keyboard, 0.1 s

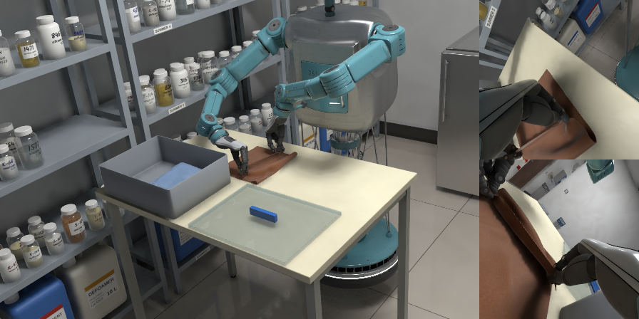R -94 924 1795, 16 91 -39, 76 -37 -54, 0, tips 16 43 125, 23 51 126, 4 44 124. L 49 925 1939, 14 90 -41, 76 -36 -54, 0, tips 8 -54 120, 20 -38 121, 6 -58 131. Base. Camera 953, -5 44 90, 99 12 0

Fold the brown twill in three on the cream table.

R> f1 w1 L> a1 f1
